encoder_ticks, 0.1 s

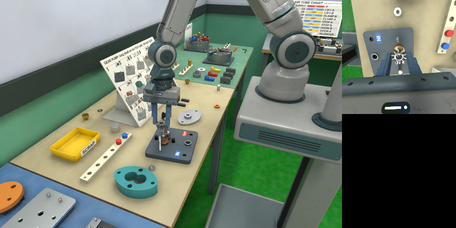R joints -15 34 21 123 -16 23 -51, 406 247 121, -1 10 -99, 99 15 0, 33. Torso joints 614. Base. Camera 113 831 550, 34 -78 -52, -92 -40 0
1881,2436,2291,3449,1862,2308,1464,33,614,0,0,2048

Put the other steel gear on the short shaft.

1877,2444,2286,3448,1858,2301,1467,24,614,0,0,2048
